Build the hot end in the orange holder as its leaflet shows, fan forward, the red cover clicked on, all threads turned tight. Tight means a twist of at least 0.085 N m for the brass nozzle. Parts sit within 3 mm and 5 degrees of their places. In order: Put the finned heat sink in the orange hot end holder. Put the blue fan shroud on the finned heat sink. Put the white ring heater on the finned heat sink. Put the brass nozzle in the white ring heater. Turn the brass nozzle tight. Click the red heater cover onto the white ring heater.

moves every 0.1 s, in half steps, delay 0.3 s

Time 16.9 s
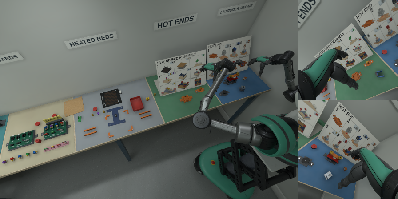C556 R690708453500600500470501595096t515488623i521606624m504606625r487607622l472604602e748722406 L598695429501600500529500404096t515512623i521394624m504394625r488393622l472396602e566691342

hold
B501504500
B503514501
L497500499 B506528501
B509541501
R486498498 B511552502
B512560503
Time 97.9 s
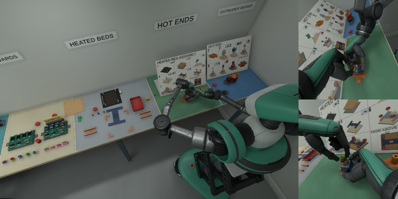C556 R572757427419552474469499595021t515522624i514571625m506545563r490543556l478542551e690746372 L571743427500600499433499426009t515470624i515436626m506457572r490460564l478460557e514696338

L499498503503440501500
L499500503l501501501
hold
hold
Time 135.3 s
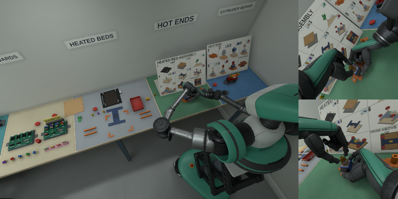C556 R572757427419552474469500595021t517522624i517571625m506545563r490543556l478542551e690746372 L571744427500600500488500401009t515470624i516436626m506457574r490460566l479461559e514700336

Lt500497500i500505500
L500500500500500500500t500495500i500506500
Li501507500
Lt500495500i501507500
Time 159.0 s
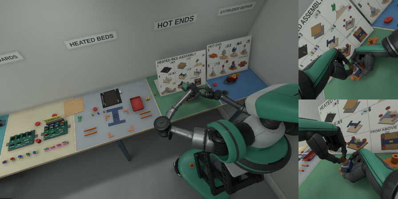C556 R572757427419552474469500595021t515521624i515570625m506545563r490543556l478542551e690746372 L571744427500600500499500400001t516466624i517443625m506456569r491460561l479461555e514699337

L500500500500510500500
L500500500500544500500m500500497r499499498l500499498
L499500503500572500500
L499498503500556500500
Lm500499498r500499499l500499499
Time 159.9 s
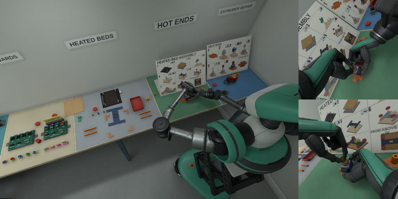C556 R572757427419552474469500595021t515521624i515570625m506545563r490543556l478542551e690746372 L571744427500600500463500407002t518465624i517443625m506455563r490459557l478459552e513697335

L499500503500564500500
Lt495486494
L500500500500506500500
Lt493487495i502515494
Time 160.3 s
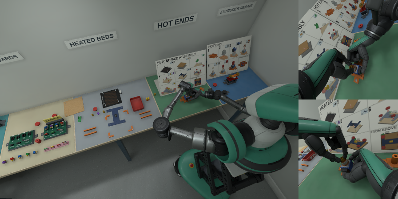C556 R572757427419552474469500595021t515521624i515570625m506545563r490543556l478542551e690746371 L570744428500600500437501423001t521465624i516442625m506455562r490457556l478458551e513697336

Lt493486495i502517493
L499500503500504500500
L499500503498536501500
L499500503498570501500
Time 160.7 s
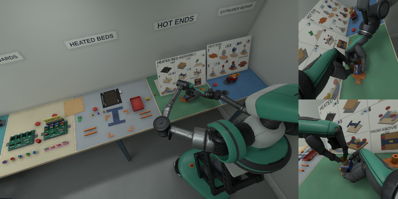C556 R572757427419552474469500595021t515521624i515570625m506545563r490543556l478542551e690746372 L571744427500600501432501427001t519465624i516443625m506455562r490457556l478458551e514697336

L499500503500562500500
L501500502499530498500
Lt496488496i503514495
Lt502492498i502511496
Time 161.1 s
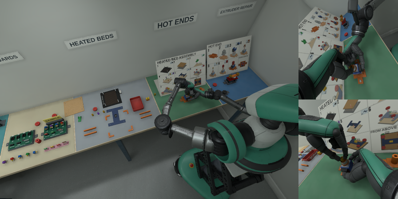C556 R572757427419552474469500595021t515521624i515570625m506545563r490543556l478542551e690746371 L571744428500600501412501453001t517465624i516443625m506455562r490457556l478458551e516699341

Rt502535489i505467487 Lt506493498i502510496
L496500497500506500500t507493498i502512495
L498502496501540502500t506492497i502513495
L501502497499572503500m500500501
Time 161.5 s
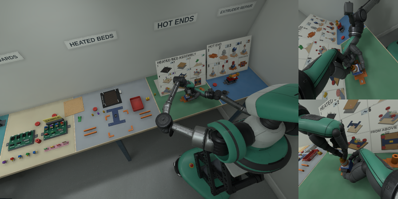C556 R572757426419552474469499595022t514521624i515570624m506545563r490543556l478542551e690746371 L571744428501600500410501456000t510459622i517446624m506455562r490457556l478458551e517699342

Rt503537487 L501502497498558501500t504499500i500507497m500500502r500501502l500501501
L499502498497526499500t503508502i499496500m500501504r500502506l500501503
Lt503514503i498489501m500501510l500501505
Lt503515503i498488501m500501506l500501504
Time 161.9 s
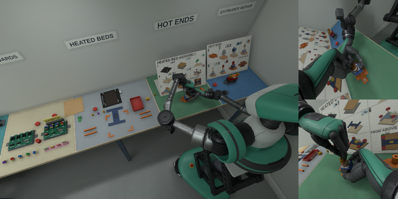C556 R572756427419552474469499595022t513520625i515569624m506545563r490543556l478542551e690746371 L571744428501600501401501489000t512457621i517447624m506455563r490457556l478459551e522700349

Lt503512502i499490501r500500502
Lt501505501i499496500m500500502r500500502l500500502
Lt500501500i500499500m500501503r500500502
Lt500498500i500501500r500500502l501500502
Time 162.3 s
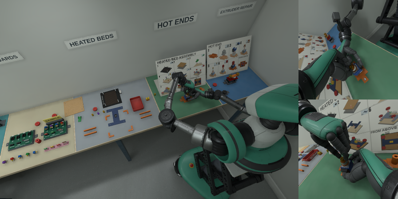C556 R572757427419552474469499595022t514521624i514570625m506545563r490543556l478542551e690746372 L571744428501600500400501491009t515470624i515436625m506456571r490459562l478460556e522700350

Lm500500502r500500502
Lr500500502
Li500501500l500500501
hold
L500500500500494500500t500499500i500502500l500501501
L499500498501460502500t500495499i501505499
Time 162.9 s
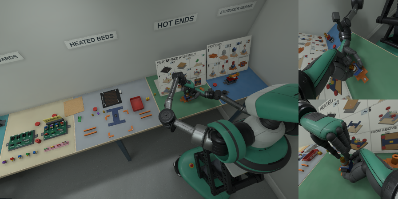C556 R572757427419552474469499595022t515521624i514570625m506545563r490543556l478542551e690746372 L571744428501600500400501491011t515472624i515434625m507457574r490459566l479460558e522700350

L499502498501422502500t500499500i500502500e459492442
L499500498500400500500t500493498i501507498m500500499r500500499l500500499
L501498497502396499500t500501500i500499500m500500501r500501500l501500500
L502498499502398499500
L503500501502400499500i499496501m500500501r500500501l500500501
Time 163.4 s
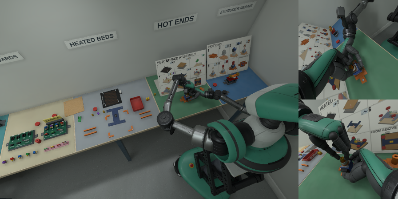C556 R572757427419552473469500595022t515521624i514570625m506545563r490543556l478542551e690746372 L571744427500600500410500456007t515469624i516437625m507457574r490459566l478461559e516698341

L501500502502398499500t500502501i499498501
L501500502502400499500
L501498502502432499500
L501498502500470500500
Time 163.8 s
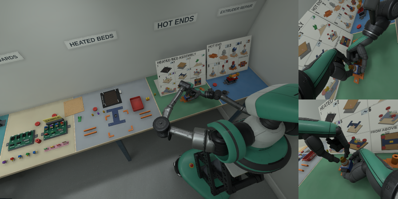C556 R572757427419552473469499595022t515521624i514570625m506545563r490543556l478542551e690746372 L571744427500600500460500408008t515469624i515436625m507457575r490460566l479461560e513698335

L498500501
Lt500497500i500503500
Rt501535488 Lt500494500i501506500
Li501506500
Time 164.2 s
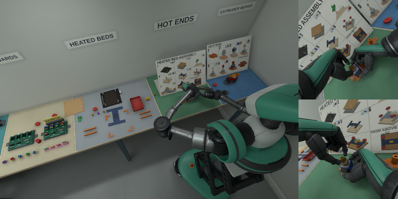C556 R572757427419552473469499595022t515521624i514570625m506545563r490543556l478542551e690746372 L571744427501600501499501400009t515470625i515436626m507457575r490460566l478461560e514699337

Lt500495500i501507500
Lt500500499
Lt500492497i501508497m500500499r500500499l501500499
Lt502483494i503515493m500500497r500500497l501500497
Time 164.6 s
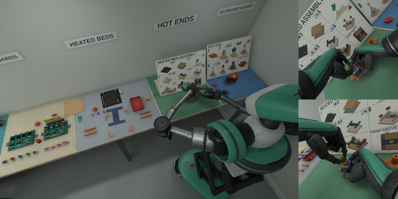C556 R572757427419552474469499595022t515521624i514570625m506545563r490543556l478542551e690746372 L571744427500600500499500400003t515467625i516440626m507457575r490460566l478461560e514699337

Lt502476491i504521490
Lm500500497r500500497l501500497
Lt502478492m500500497r500500497l501500497
L501500502500504500500m500500497
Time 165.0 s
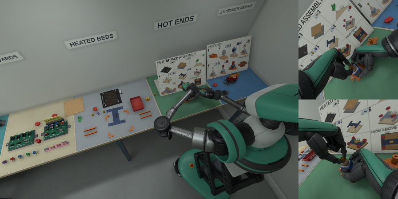C556 R572757427419552473469499595022t515521624i514570625m506545563r490543556l478542551e690746372 L571744427500600500499500400001t515466624i516443625m507457573r490460565l479461558e514699337

L501500502500538500500m500500497r500500497l500500498
L498500501498576501500m500500497r500500497l500500498
L499500503500596500500
L499500503500600500500m500500497r499499497l500499498
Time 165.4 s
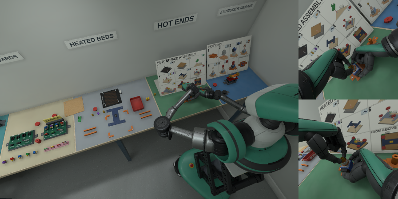C556 R572757427419552474469499595022t515521624i514570625m506545563r490543556l478542551e690746372 L571744427500600500498500400001t515465624i516443625m507457570r491460561l480461555e514699337

L499500503499602498500
L502500504499604498500t496480492m500500497
L505500502499604498500t493481492r500499499l500499499e533504560
L506500499500604500500t493484494i503518493
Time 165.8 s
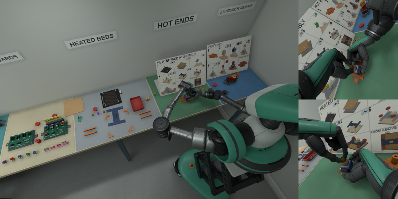C556 R572757427419552474469499595022t515521624i514570625m506545563r490543556l478542551e690746372 L570744427500600500436500423000t521464624i516442625m507456566r490460558l479460553e514698337

L505498497500574500500t496493498i501508498m500500501
L504500498499534498500t501500500i500499500r500501500l500501501
L503500496t503501500i500498500
Lt503502500i500497500
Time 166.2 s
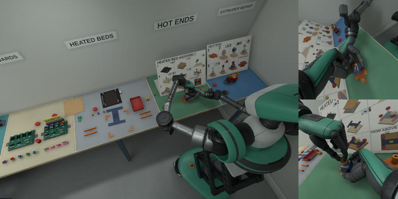C556 R572757427419552474469499595022t515520624i514569625m506545563r490543556l478542551e690746372 L570744428500600501401500484000t521464624i516443625m507456564r490459557l478459551e521698349

Lt502501500i500498500
Lt501503500i499495500r500500501
Lt496505500i499495500m500500504r500500503l501501502
Lt494504500m500500505r500501504l501501505
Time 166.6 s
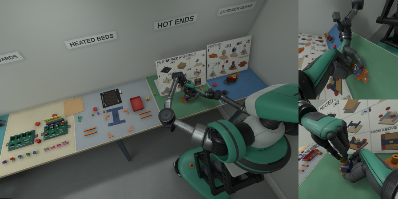C556 R572757427419552474469499595022t515521624i514570625m506545563r490543556l478542551e690746372 L571744428501600500400501491004t522467625i516440625m507456565r490460557l478460552e522699350

Lm500500503r500500506
Lt496501500m499500502r500500505
Rt500536488 Lm499500502l500500502
Lr500500502l500500502
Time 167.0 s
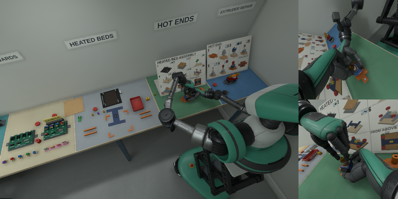C556 R572757427419552474469499595022t515521624i514570625m506545563r490543556l478542551e690746372 L571744428501600500400501491010t518471625i515435626m507457569r490460561l479461555e521699350

Lm500500502r500500502
Lm500500502
L500500500500498500500t500499500i500502500m500500503
L500500500501468502500
L499502498501428502500
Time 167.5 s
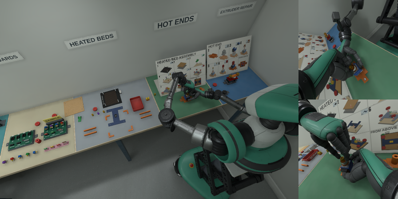C556 R572757427419552474469500595022t515521624i514570625m506545563r490543556l478542551e690746372 L571744428501600500400501491011t515472625i515435626m506457572r490460566l479461559e521699350

L499502498500402500500
L499500498502396499500e463482440
L502500499502398499500
L502498499502400499500e489506470
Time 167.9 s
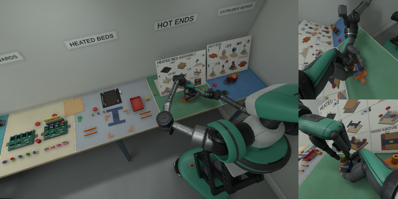C556 R572757427419552473469500595022t515521624i514570625m506545563r490543556l478542551e690746372 L571744428500600500409500459009t516471625i515436626m506457574r490460566l479461559e518699345

L502500499499400498500
L500500500500398500500
L499498503502424499500
L499498503503462501500
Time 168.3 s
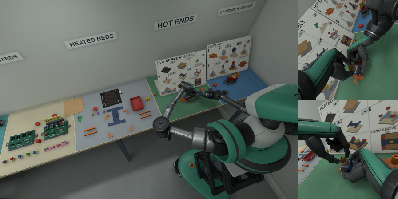C556 R572757427419552474469500595022t515521624i514570625m506545563r490543556l478542551e690746372 L571744427500600500465500406009t516471625i515436626m506457574r490460566l479461559e513698335

hold
Lt499498500i500502500
Lt500494500i501506500
Lt500494500
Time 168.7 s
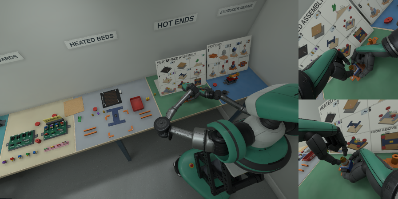C556 R572757427419552473469500595022t515521624i514570625m506545563r490543556l478542551e690746372 L571744427501600501499501400009t516471625i515436626m506457574r490460566l479461559e514700337

Lt500494500i501506500
Lt500499500i500504500
Lt500491497i501508497r500500499
L501502502t502482493i503517493m500500497r500500497l500499498
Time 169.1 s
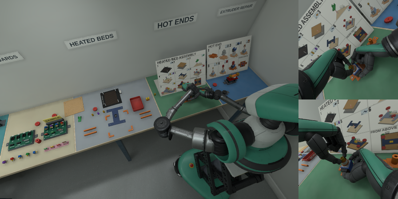C556 R572757427419552474469500595022t515521624i514570625m506545563r490543556l478542551e690746372 L571744427500600501499501400003t515467625i516441626m506457574r490460566l479461559e515700337

Lt503473489i505525488l501500497
Lm500500497r500500497l501499497
Lt503474489m500500497r500500497l501499498
Lm500500497r500500497l501499498
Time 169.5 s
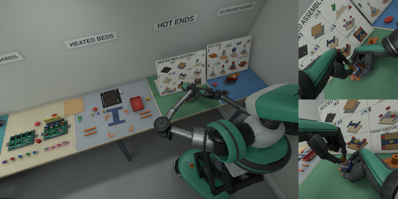C556 R572757427419552474469500595022t515521624i514570625m506545563r490543556l478542551e690746372 L571744427500600501499501400001t515465624i516443625m506457572r490460564l479461557e515700337

L500500500497530499500m500500497r500500497l500500498
L498500501497570499500
L497500504500594500500m500500497r500500497l500500498
L499500503500600500500
L502500504500600500500t498477491i504522490m500500497r500499498l500499498
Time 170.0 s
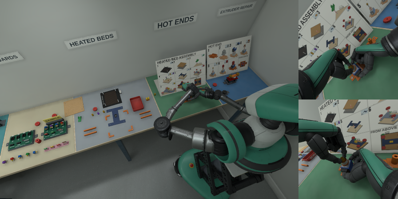C556 R572757427419552473469500595022t515521624i514570625m506545563r490543556l478542551e690746372 L571744427500600500485500401000t516465624i516443625m506456568r490460560l479460554e513699335

L502500504499602498500t495480492i504520491m500500497
L504500503499606498500t492480492r499499499
L507502501499606498500t494481493i503521491
L508502498500582500500t502492498i501510497
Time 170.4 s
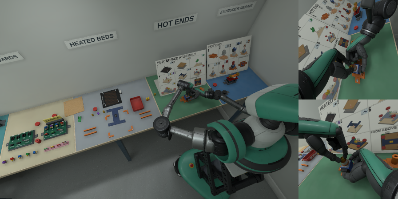C556 R572757427419552474469500595022t515521624i514570625m506545563r490543556l478542551e690746372 L570744428500600500432500427000t522464624i516443625m506456566r491460558l479460552e514698337

L502502495498542501500t509510503i499497501m500500501r501500500
L496502493498512501500t508510503i498495501
Lt507510502i499492501m500500503r500500502l500501501
Lt504506500i499493500m500500502
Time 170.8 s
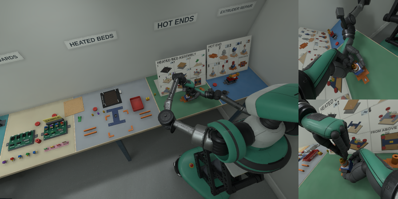C556 R572756427419552474469499595022t512519625i515568624m506545563r490543556l478542551e690746371 L571744429501600501401501489000t515456622i519447625m506456563r490459557l478459552e522700350

Rt503538487 Lt501505500i499494500m500500502l500500502
Lt497505500i498495500m500500502r500500503l501501503
Lt495504500m500500502r500500504l501501504
Lt495502500m500500502r500500504l500501504
